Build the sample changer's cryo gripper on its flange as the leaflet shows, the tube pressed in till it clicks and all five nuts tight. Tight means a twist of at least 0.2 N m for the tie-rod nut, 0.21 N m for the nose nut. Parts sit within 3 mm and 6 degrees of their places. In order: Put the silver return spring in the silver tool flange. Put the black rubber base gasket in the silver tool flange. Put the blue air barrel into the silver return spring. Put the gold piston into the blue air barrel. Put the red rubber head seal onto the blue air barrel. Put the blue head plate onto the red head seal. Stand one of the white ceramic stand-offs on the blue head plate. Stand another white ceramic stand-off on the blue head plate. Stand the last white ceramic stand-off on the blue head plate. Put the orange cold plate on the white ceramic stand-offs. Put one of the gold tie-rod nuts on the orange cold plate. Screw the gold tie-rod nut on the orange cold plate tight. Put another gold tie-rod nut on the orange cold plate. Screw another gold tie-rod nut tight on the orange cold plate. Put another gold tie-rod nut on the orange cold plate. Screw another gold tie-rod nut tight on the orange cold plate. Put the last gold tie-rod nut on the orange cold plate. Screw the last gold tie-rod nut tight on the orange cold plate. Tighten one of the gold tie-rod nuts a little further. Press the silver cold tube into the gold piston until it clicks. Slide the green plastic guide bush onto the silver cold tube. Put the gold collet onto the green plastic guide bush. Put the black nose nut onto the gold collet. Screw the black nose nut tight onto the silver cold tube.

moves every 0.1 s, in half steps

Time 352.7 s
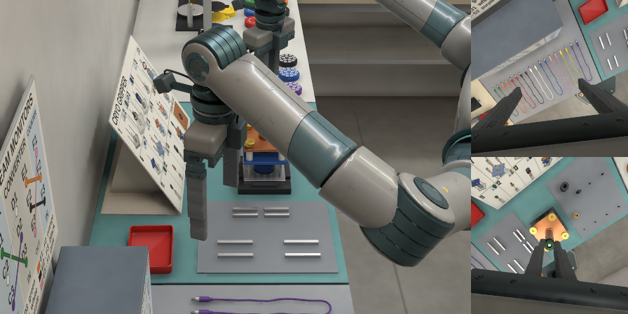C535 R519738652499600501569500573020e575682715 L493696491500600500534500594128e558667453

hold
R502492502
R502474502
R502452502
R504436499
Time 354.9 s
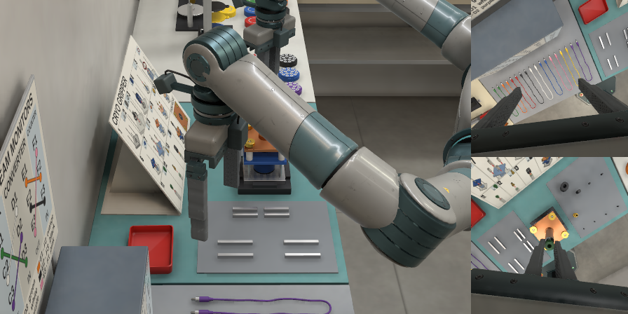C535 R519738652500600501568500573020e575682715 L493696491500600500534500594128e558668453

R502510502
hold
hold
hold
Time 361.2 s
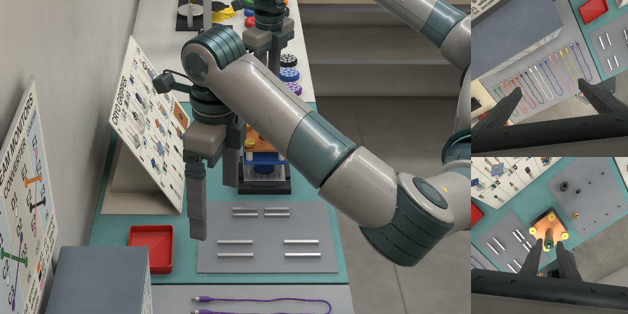C535 R519737652500600500569500573031e575682716 L493696491500600500534500594128e558667453

R515464548500506500500
R520492573500508500500
R523522595500512500500
R526540609500512500495
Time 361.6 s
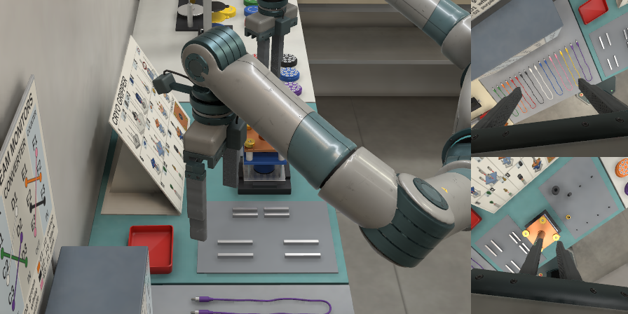C535 R522734662500600500571500570031e581681722 L493696491500600500534500594128e558667453

R527554613500514500500
R528562609500512500500
R523578589500510500500e552548552
R518598566500508500500e538554541
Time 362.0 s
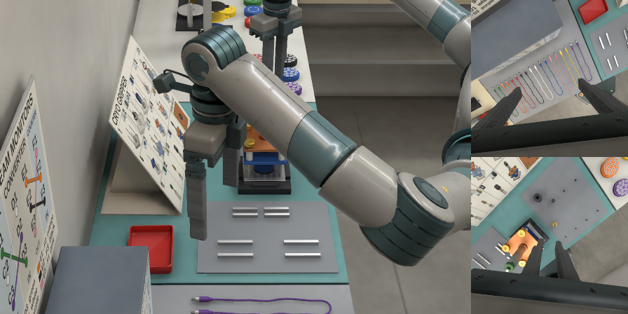C535 R525744679500600500576500565026e591689732 L493696491500600500534500594128e558668453

R510614539e520558528
R506624517e506566519
R503630505e499568513
R504630501e495564507
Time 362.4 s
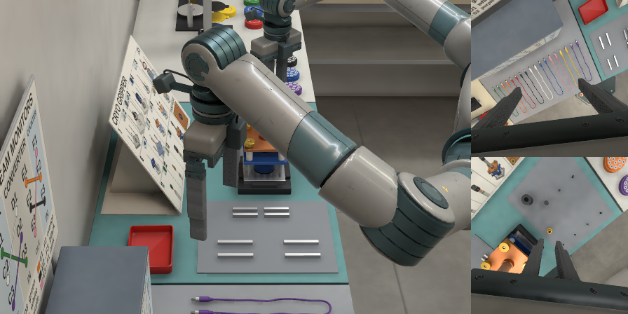C535 R526764684500600500578500563026e593699736 L493696491500600500534500594128e558668453

R504624501e495564505
R504612501e497560505
R502590502e497550503
R502566502
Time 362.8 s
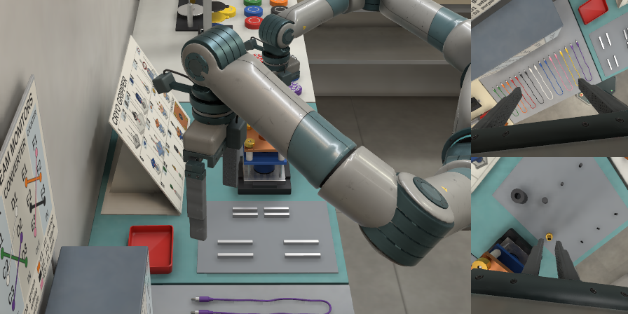C535 R526783684500600500578500563026e593708737 L493696491500600500534500594128e558668453

R502538500
hold
hold
hold
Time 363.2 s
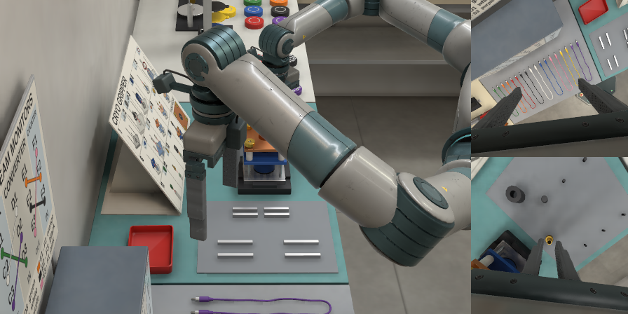C535 R526788684500600500578500563026e592711737 L493696491500600500534500594128e558668453

hold
R502510502
R502522502
R502532502
R502532500
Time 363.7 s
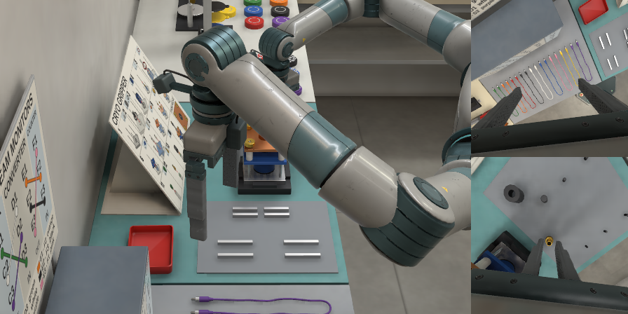C535 R526791684500600500578500563026e592713737 L493696491500600500534500594128e558668453

R502530500
R502526502
R502518502
hold
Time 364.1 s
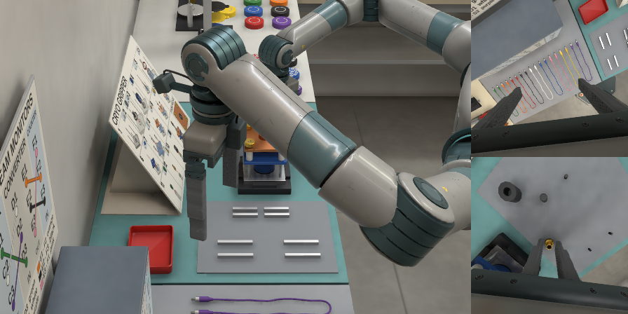C535 R526796684500600500577500563026e592715737 L493696491500600500534500594128e558667453

hold
hold
R502498500500500500474
hold
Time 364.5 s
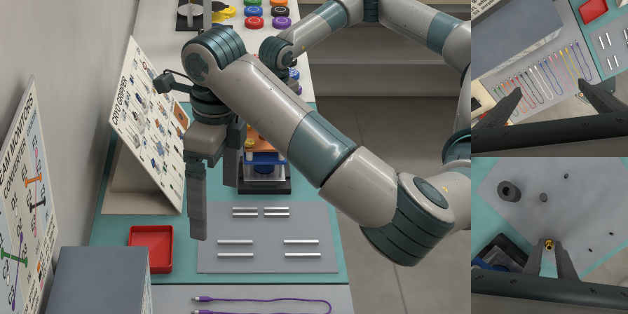C535 R526796684500600500578500563012e592716737 L493696491500600500534500594128e558667453

hold
R502500502
hold
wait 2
R502482502
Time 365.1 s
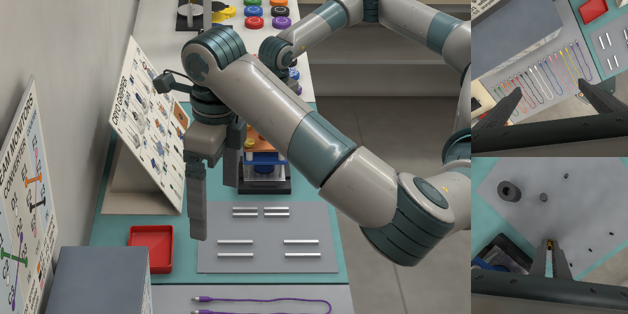C535 R526796684500600500577500563011e592716737 L493696491500600500534500594128e558667453

R502462502
R502428500
R502400500
R502378500e504438499
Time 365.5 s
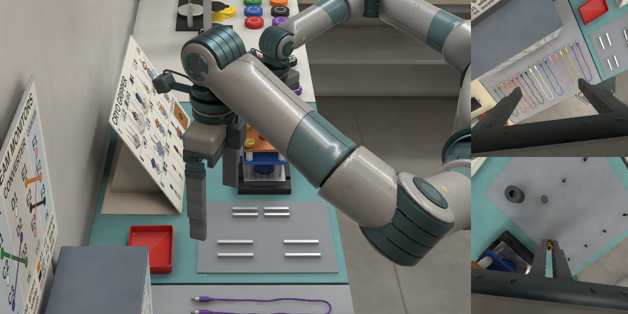C535 R526787684500600500578500563011e593711737 L493696491500600500534500594128e558667453

R502368500e503426495
R500364492
R498366480
R493370460500498500500
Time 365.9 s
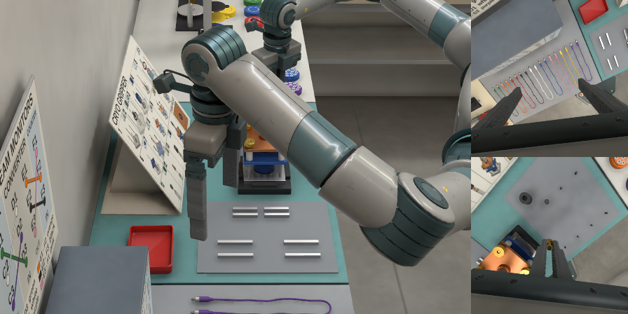C535 R526766683500600500578500563011e593699736 L493696491500600500534500594128e558668453

R490378443
R488386427500496500500
R486392417
R483396412500496500500
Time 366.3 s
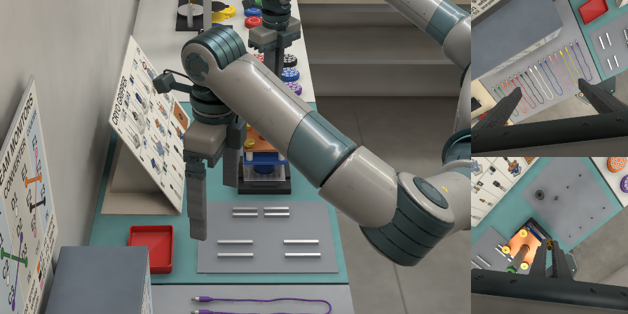C535 R524749674500600500577500564011e587689729 L493696491500600500534500594128e558668453

R483398412
R483402414
R487410419500498500500
R490426435500498500500
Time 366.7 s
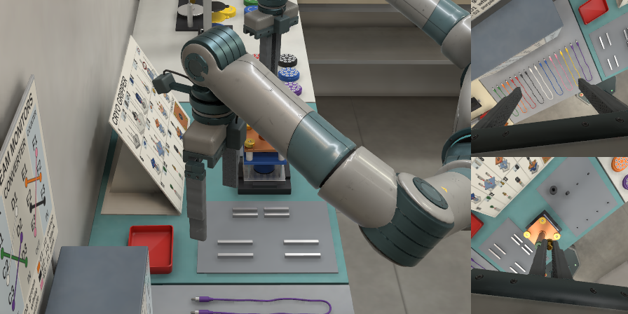C535 R521732659500600500576500565011e579679718 L493696491500600500534500594128e558667453

R494446452
R496468474498498500500
hold
hold
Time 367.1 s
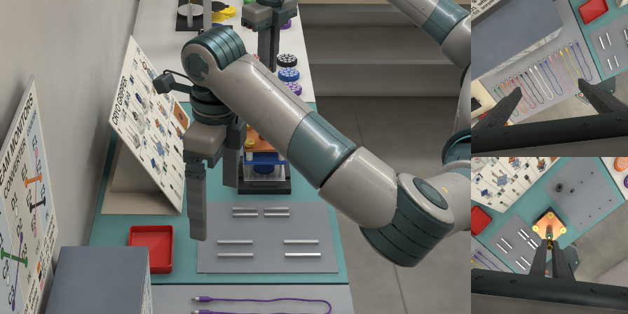C535 R519724652500600500575500566011e576675713 L493696491500600500534500594128e558667453

hold
hold
hold
R504512499
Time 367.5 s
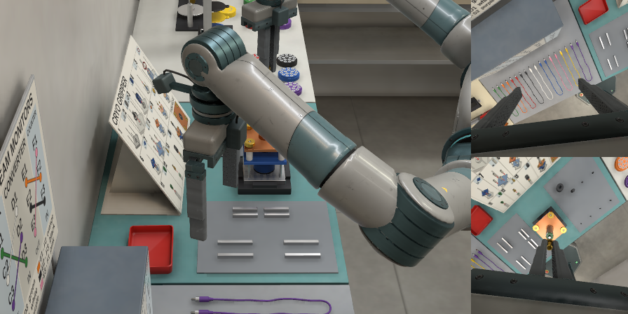C535 R519724651500600500575500566011e576675713 L493696491500600500534500594128e558667453

R504526501e496508501
R502538502
R502540502
R502536502
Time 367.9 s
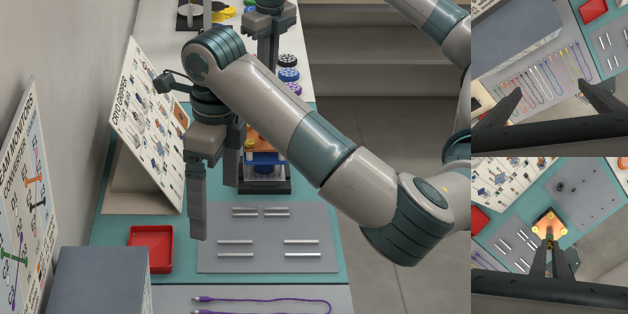C535 R519729651500600500575500566011e576677714 L493696491500600500534500594128e558667453

R504530501
R502526502
R502522502
R502518502
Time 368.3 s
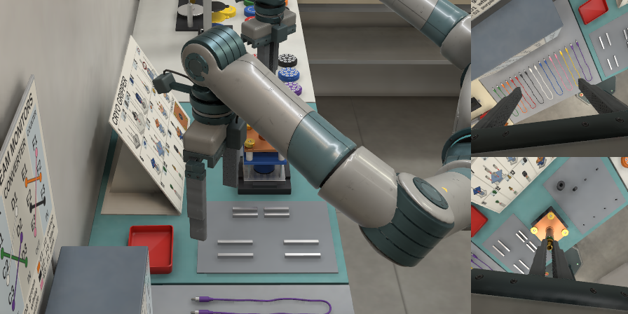C535 R519734651500600500575500566011e575679715 L493696491500600500534500594128e558667453

R504516501
hold
hold
hold
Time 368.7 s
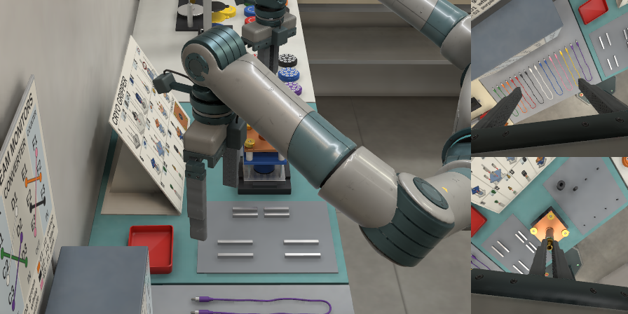C535 R519736652500600500575500566011e575680715 L493696491500600500534500594128e558667453

R502502502500500500510
hold
hold
hold
R504490499
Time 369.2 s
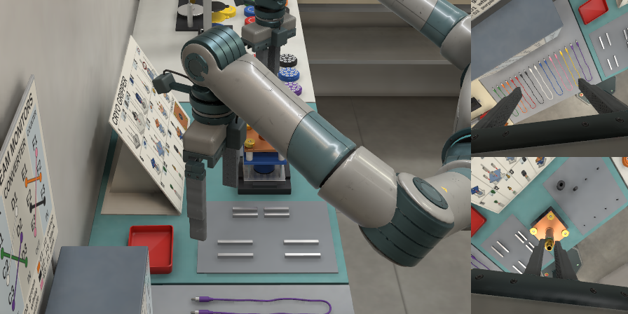C535 R519736652500600500575500566021e575680715 L493696491500600500534500594128e558667453

R502472500
R501454504500496500500
R496442511500490500500
R489456523500480500500
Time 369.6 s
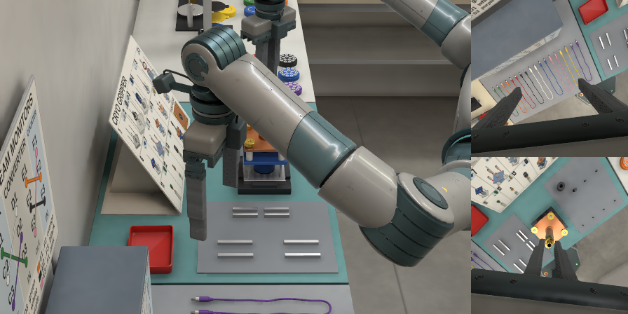C535 R519730652500600500574500568021e576678714 L493696491500600500534500594128e558667453

R479484535500468500500
R473520547500458500500
R468544552500452500500
R467558554500450500523
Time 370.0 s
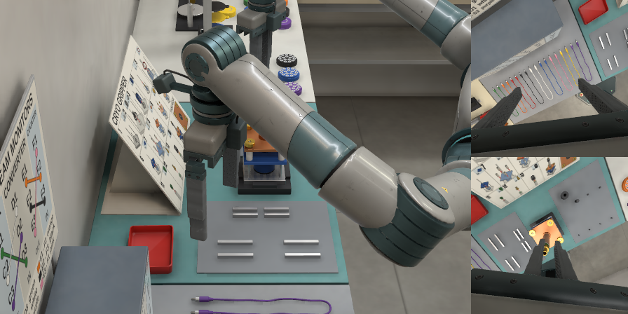C535 R515731658500600500558500582021e575681716 L493696491500600500534500594128e558667453

R467564554500450502500
R469566554500450502500
R469566554500450502500
R469566554500450502500
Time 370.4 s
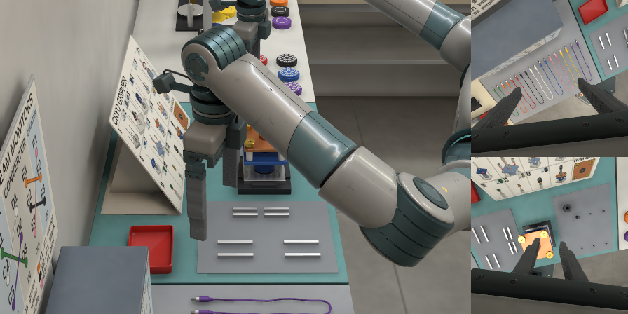C535 R509740666500600500536500593044e575689719 L493696491500600500534500594128e559668453

R467566554500450502500
R467566554500450500500
R467566554500450500500
R467566554500452502500
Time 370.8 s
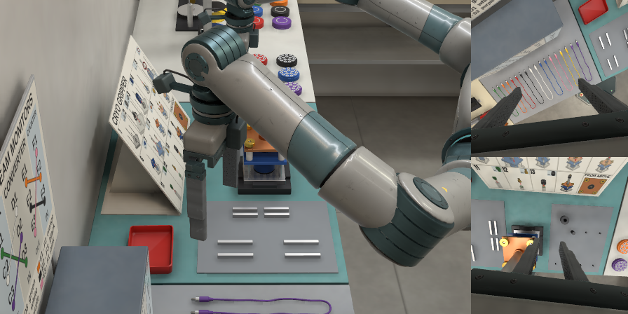C535 R503753675501600499504501600044e574697720 L493696491500600500534500594128e559668453

R469570554500452502500
R469578554500452502500
R470592551500452502500
R473608545500458502500
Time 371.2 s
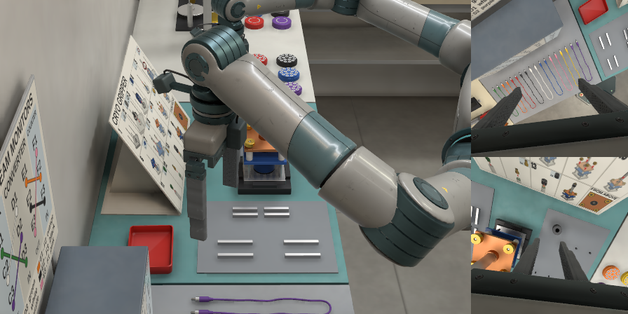C535 R498763683501600499480501598044e574705721 L493696491500600500534500594128e559668453

R481616533500468502500
R488606521500478502500
R494584511
R499556506
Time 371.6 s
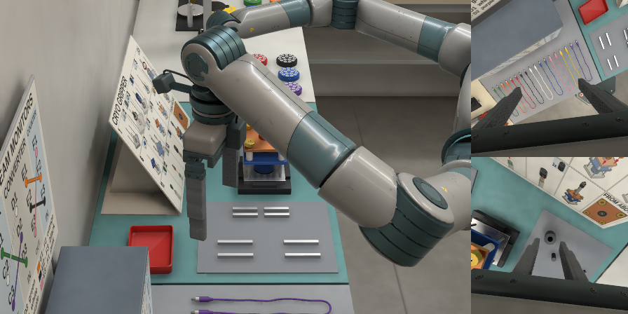C535 R494783688500600499462501593044e573715721 L493696491500600500534500594128e559668453

hold
hold
hold
hold
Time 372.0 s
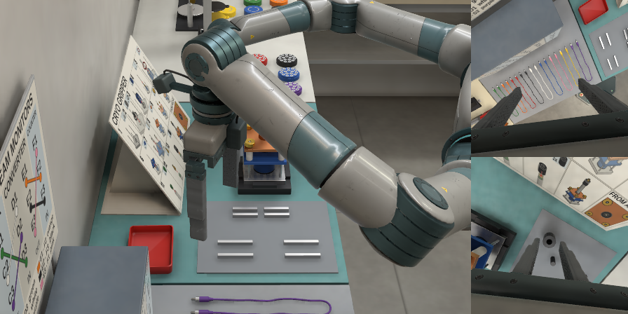C535 R494787688500600500462500592044e573717721 L493696491500600500534500594128e559668452

R502512500
R502524500e492508493
R502536500
R502538502
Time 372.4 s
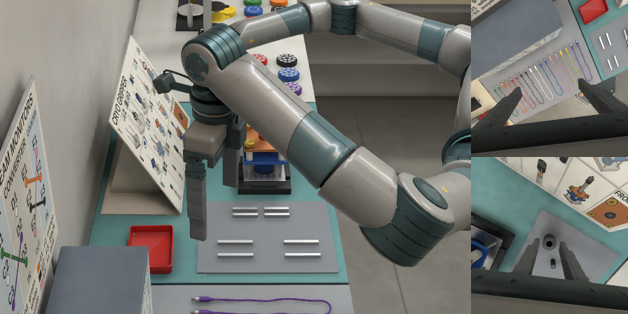C535 R494791688500600500462500592044e573718721 L493696491500600500534500594128e559668453

R504536501
R504530501
R502520502
hold
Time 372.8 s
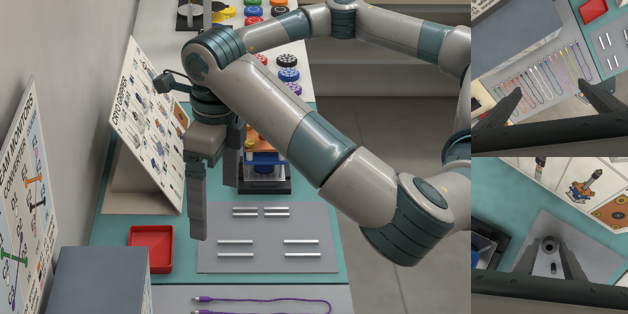C535 R494796688500600500462500592044e573720721 L493696491500600500534500594128e559668453

R502502500
hold
R504498499500500500475
R502498502
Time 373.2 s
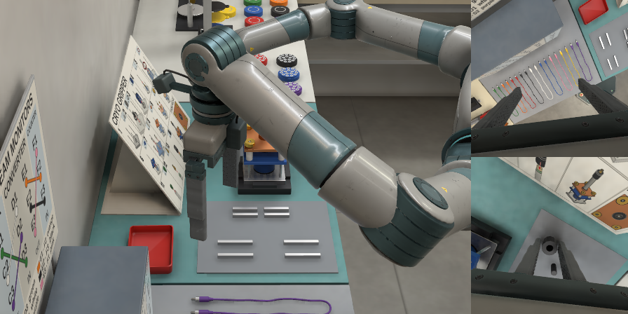C535 R494796688500600500462500592032e573721721 L493696491500600500534500594128e559668453

hold
hold
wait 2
R502480502
R502460502
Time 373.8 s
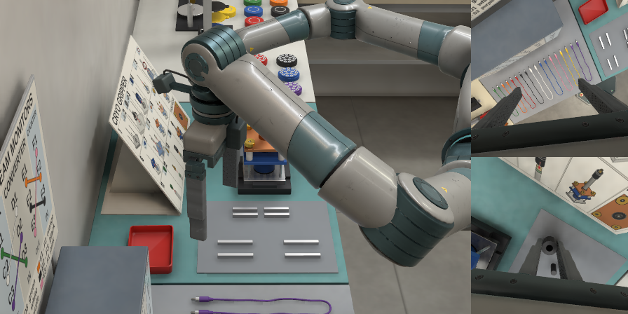C535 R494796688500600500462500592032e573720721 L493696491500600500534500594128e559668453

R502426502
R502400500
R504378499
R504368499
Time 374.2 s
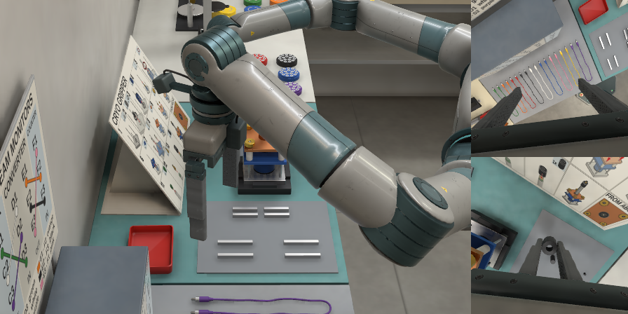C535 R494785688500600500462500592032e573713721 L493696491500600500534500594128e559668453

R504362499
R505360497500498500500
R514362487500488500500
R523368473500478500500
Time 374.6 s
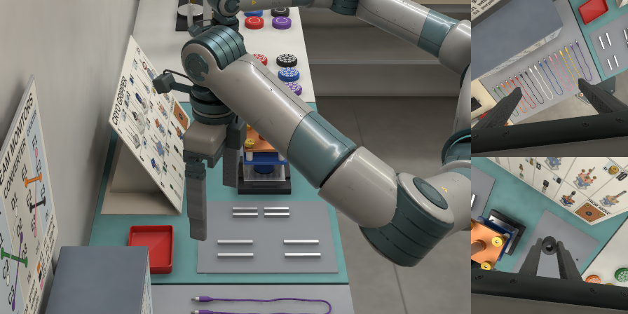C535 R494760688500600500460500592032e573702720 L493696491500600500534500594128e559668453

R532388458500466498500
R540406446500458498500
R545426441500454498500
R546438439500452500500e502462491
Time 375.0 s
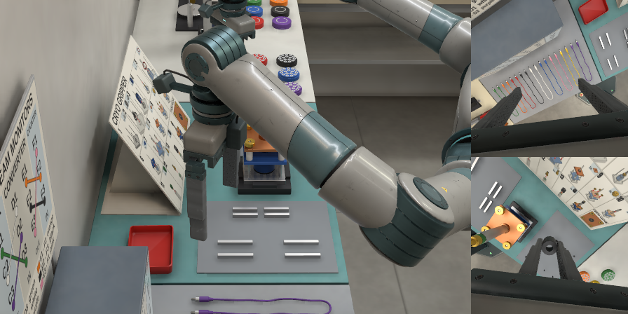C535 R500743680500600500442500581032e574693719 L493696491500600500534500594128e559668453

R546444437500452500500e506448489
R546448437500452498500e507444486
R548448436500452498500
R546448437500452498500e504452483
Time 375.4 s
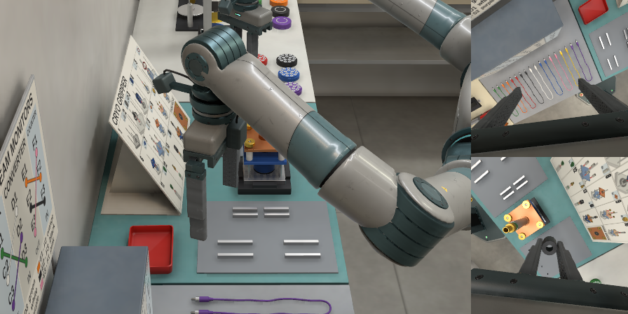C535 R507734669500600500422500563032e575685717 L493696491500600500534500594128e559667453

R546448437498452500500e506448482
R546448439498452500500e504452481
R546448439500452500500
R546450441500452498500
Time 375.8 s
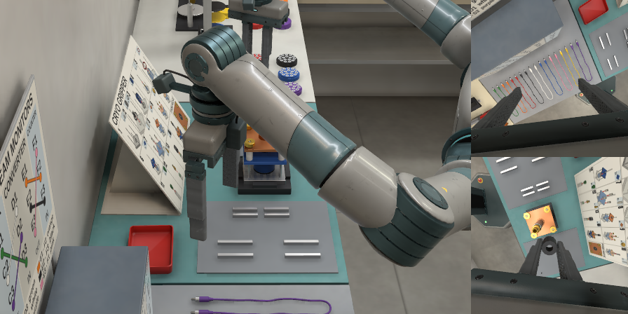C535 R514726659500600500408500539032e576677715 L493696491500600500534500594128e558667453

R540458448500460498500e499466478
R530466461500470498500e506460480
R520478477500482500500e507468486
Re505482493
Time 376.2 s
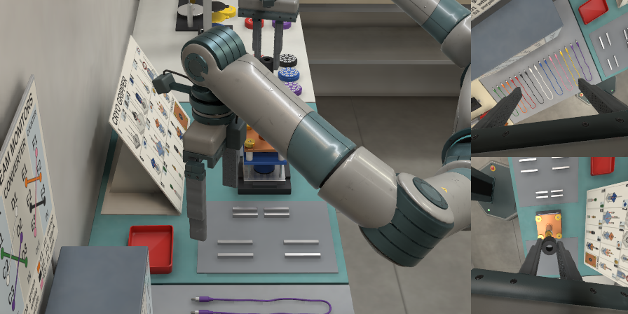C535 R519720652500600500402500520032e577671711 L493696491500600500534500594128e558667453

hold
hold
hold
hold
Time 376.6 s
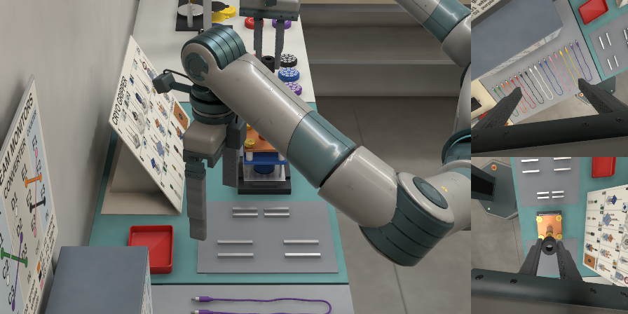C535 R520720651500600500402500519032e577670711 L493696491500600500534500594128e558667453

R502516502
R502536502
R502560502
R502570502
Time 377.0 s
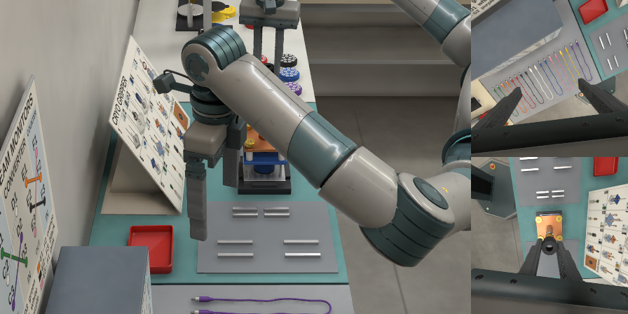C535 R520726651500600501402500519032e577672712 L493696491500600500534500594128e558667453

R502564502
R502546502498498500500
R504530501498490500500
R504516501498480500500
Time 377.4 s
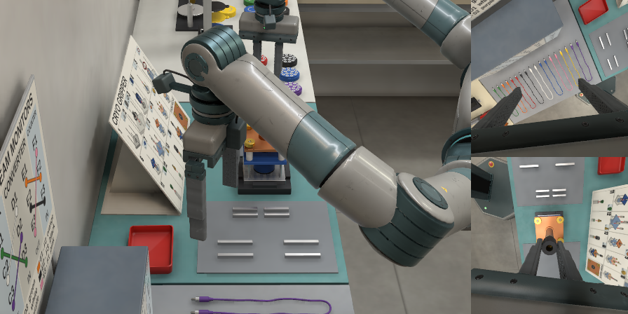C535 R520734651500600500401500516032e576677714 L493696491500600500534500594128e558667453

R504510501500468500500
R502506502500458500500
R502506502500452500500
R502504500500450500500e493510497
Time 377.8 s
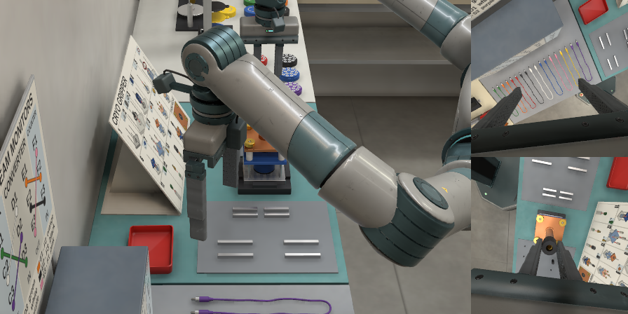C535 R520735651500600500400500493032e575680715 L493696491500600500534500594128e558667453

R502506502500454500500
R502504502500458500500
R504502501500472500500
hold
